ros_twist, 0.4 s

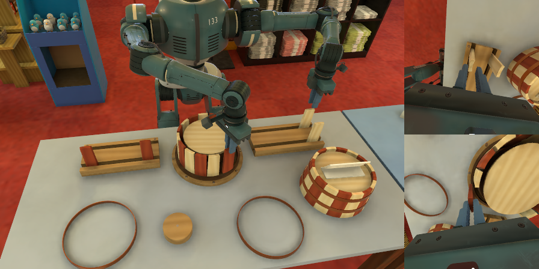R 542 45 166, 0 0 -100, -91 -41 0, 10. L 355 417 156, 0 0 -100, 100 -1 0, 19. Base. Camera 1133 -154 830, -70 13 -70, 17 99 1

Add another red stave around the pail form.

right_twist: {linear: {x: -0.004, y: -0.002, z: -0.008}, angular: {x: 0.00, y: 0.00, z: -0.01}}
right_gripper: {position: 0.000}
left_twist: {linear: {x: 0.000, y: 0.000, z: 0.000}, angular: {x: 0.00, y: 0.00, z: 0.00}}
left_gripper: {position: 0.019}
cmd_vel: {linear: {x: 0.000, y: 0.000}, angular: {z: 0.000}}
